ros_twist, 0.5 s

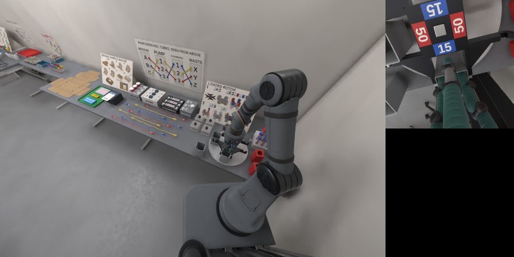R 399 -76 903, 0 -1 -100, 3 -100 1, 25. Base. Camera 15 165 1632, 61 -3 -79, -5 -100 0

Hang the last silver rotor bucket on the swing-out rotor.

twist: {linear: {x: 0.015, y: 0.076, z: 0.098}, angular: {x: 0.00, y: -0.01, z: -0.24}}
gripper: {position: 0.025}
cmd_vel: {linear: {x: 0.000, y: 0.000}, angular: {z: 0.000}}
